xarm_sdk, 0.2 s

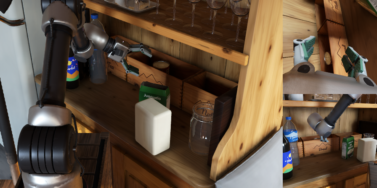R 497 578 185, 85 8 -52, -52 0 -86, 90. Camera 509 -822 868, -1 86 -51, 100 1 0
arm.set_servo_cartesian([496.7, 577.9, 185.3, -121.1, 2.5, -86.2])
arm.set_gripper_position(684)

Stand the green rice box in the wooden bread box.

arm.set_servo_cartesian([495.0, 561.9, 187.6, -120.9, 14.7, -96.7])
